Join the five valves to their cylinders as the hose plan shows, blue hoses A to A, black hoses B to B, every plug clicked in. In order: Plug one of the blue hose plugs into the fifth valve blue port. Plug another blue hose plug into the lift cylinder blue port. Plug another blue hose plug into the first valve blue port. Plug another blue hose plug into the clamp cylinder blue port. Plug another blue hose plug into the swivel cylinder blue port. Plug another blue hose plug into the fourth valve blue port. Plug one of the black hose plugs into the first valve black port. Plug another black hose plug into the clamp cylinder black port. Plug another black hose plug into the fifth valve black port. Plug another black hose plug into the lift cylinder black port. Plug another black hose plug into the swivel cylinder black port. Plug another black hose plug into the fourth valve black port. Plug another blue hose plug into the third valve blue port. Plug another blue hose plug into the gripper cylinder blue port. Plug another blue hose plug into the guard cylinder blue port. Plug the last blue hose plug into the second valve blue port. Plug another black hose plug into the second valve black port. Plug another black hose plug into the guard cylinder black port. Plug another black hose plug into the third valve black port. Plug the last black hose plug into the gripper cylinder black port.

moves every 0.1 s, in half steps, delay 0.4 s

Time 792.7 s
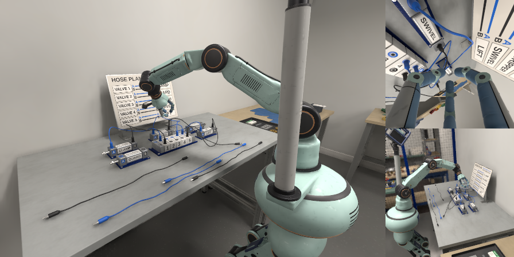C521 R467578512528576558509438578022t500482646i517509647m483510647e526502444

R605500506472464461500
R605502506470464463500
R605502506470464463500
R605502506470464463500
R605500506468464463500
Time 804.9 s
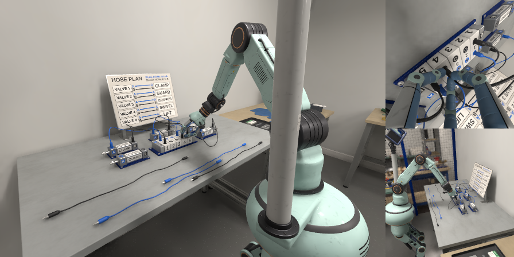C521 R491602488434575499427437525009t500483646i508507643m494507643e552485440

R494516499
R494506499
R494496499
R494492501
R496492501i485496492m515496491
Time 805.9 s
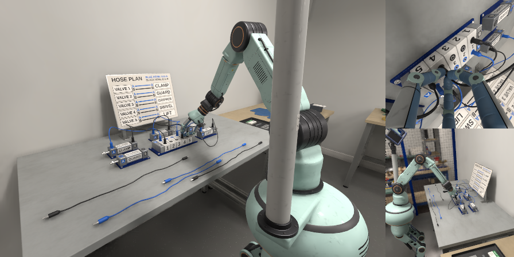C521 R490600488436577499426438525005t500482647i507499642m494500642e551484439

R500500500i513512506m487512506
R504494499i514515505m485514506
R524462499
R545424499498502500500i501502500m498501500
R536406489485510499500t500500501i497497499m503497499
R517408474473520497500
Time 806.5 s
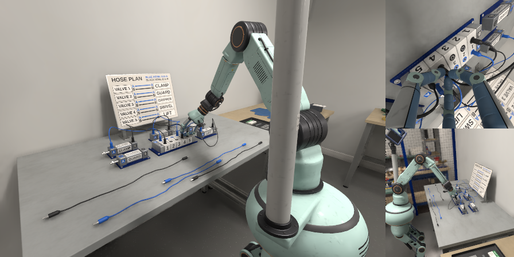C521 R490600488436576499426438525011t500482646i511503644m490504644e551484439

R498436451462530495500
R492464428454536495500
R489484416450538494500
R489494414449538492500
R489500414449538492500
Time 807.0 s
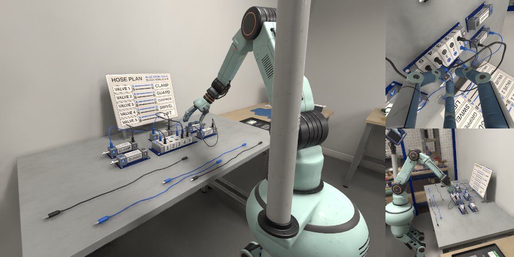C521 R497581485436577497428441537023t500481647i517510647m483510647e558474428

R489502414449538490500
R489500416451540487500
R489500416451540487500
R489500414450538485500
R489502413452538483500
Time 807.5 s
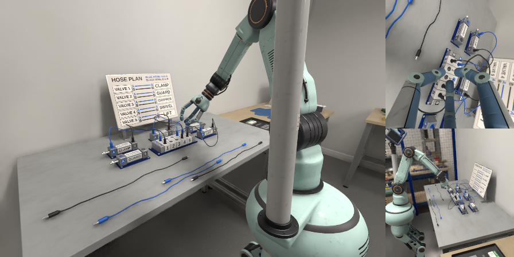C521 R494576464438577485447472580021t500482647i516510647m484509647e560467417

R489500414452538483500
R489502414451538481500
R489508416453538481500
R490516418453538479500
R489534427453536479500
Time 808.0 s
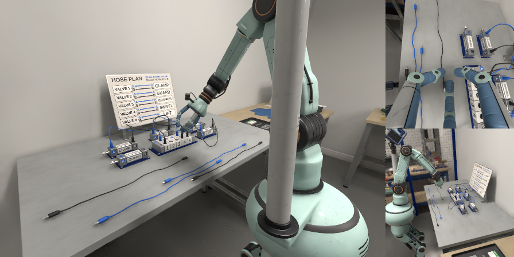C521 R491576440441576474481518596021t500482647i516509647m484509647e561464408

R490552439453536477500
R494572460455536476500
R498588480456536476500
R498600492467528480500
R500600498479516488500
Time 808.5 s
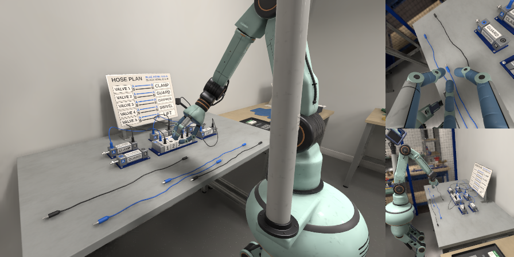C521 R489580417443573462522558579021t500482647i516509647m484509647e559463405

R502564500491508494500
R500522502
hold
hold
R493524495500498502500
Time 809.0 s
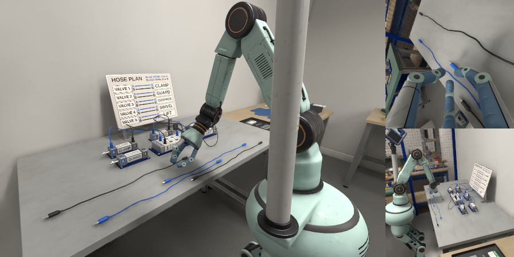C521 R488603411446569453552572546021t500482647i516509647m484509647e541477422

R486548491
R486552491500498500500
R488540490
R493524493
R498512498
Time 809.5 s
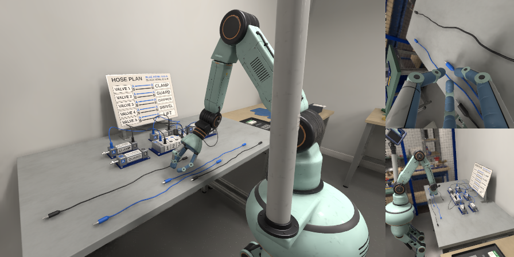C521 R487608411445569453552572545021t500482647i516509647m484509647e538481425

Ri501504502m499505502
Ri501506502m498506502
Rm498507502
Ri502508503m498508503
R497506496m497509503
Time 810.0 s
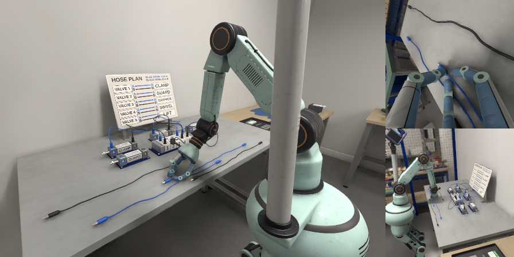C521 R485616409446569452552572546017t500482647i515505645m485504645e532488429

R497498495i502509503m497510503
R496490491i502510503m497511503
R495492485i502509502m497510502
R495498483m497507502
R496508489i502504501
R499518494m496503502
R500518498i502503501
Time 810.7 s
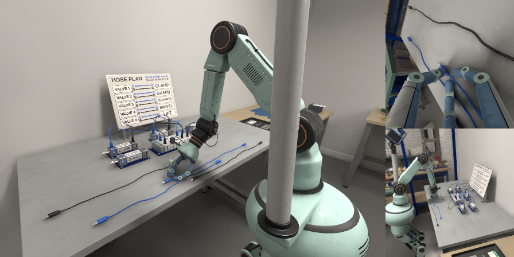C521 R485615408446569452552572546020t500482647i515510647m485510647e532487428

R497514496m495506503
Rm494508503
Ri501508503
Ri501509503m494510504
Rm493510504
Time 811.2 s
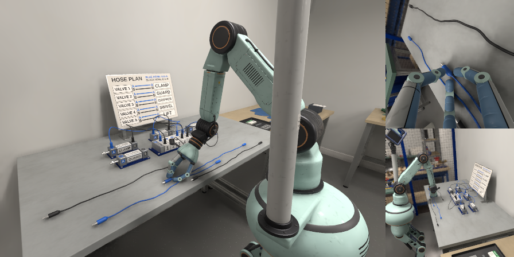C521 R485616407446569452552572546018t500482647i516507646m486507645e531487427

Ri490497500m508497500
Ri482492490m517492491
hold
Ri488496491
hold
Ri488498493m510498495
Ri488497493
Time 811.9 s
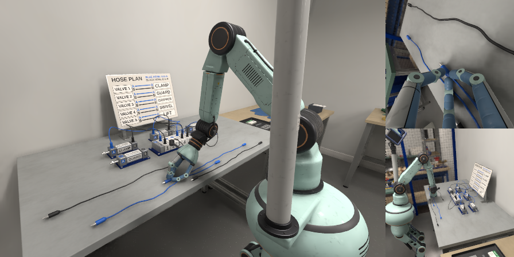C521 R484617406446569452552572546006t500482647i507501643m493501643e531488427

Rm510497494
Ri487497492
hold
hold
R500456500503500495500
R498410498506502489500
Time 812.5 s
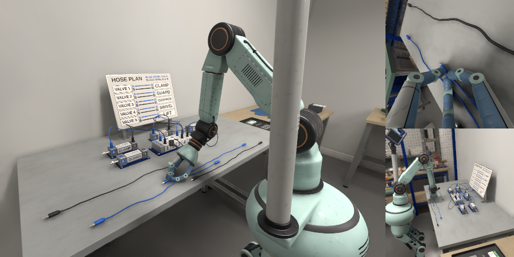C521 R484617406446569452552572546006t500481647i507500642m493499642e530488428

R499392494510502480500
R499396496515502471500
R496400503518502466500
R494404513518504466500
R493416536518504466500
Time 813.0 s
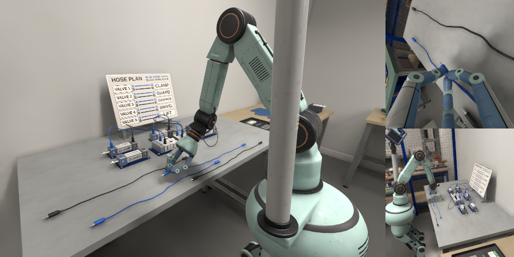C521 R484608406448572454555569547006t500481647i507499642m493499642e536479421

R491432559520504466500i486496491m512496493
R489456578520504466500i485495490m513496492
R487476588520506467500m513495492
R486492595520506467500i485496489
R487500596522504467500i484496489m514496491
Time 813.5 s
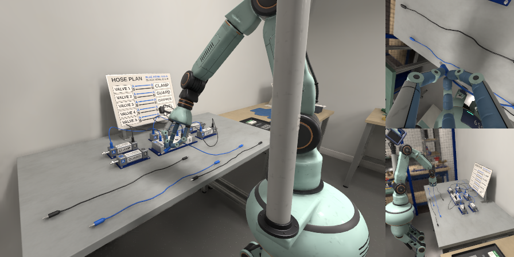C521 R483581411473592470574540554006t500481647i507499642m493499641e555463401

R487502596522504467500
R486502595522504467500
R486504595522504467500
R486506595522506469500
R488506594524506469500
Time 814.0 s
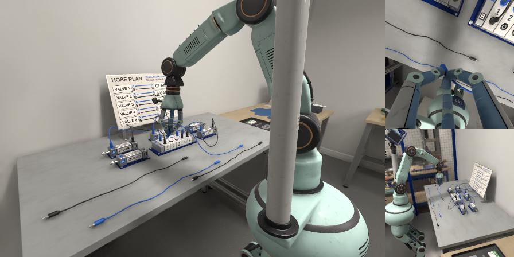C521 R481576436500599489583506555007t500480648i507497641m494497641e547468406

R489504596524504469500
R487506596524504469500
R489512596524504469500
R490528592523504471500
R490548584521502473500
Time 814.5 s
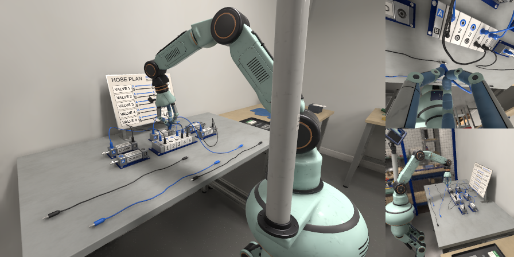C521 R478576462528596508583471549007t500480648i506497641m493497641e530480416

R491574559515500481500
R496590533508500488500
R501564514
hold
R502504500
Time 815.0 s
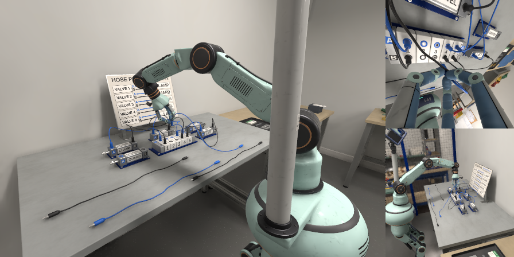C521 R475582486551582524573443537007t500480648i506497641m493497641e515504426

hold
hold
hold
hold
hold
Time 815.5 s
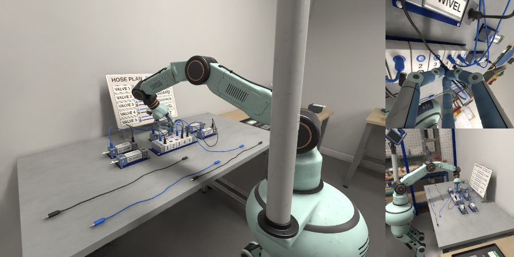C521 R475592489554580526571440536007t500480648i506497641m493497641e510514429

hold
hold
hold
hold
hold
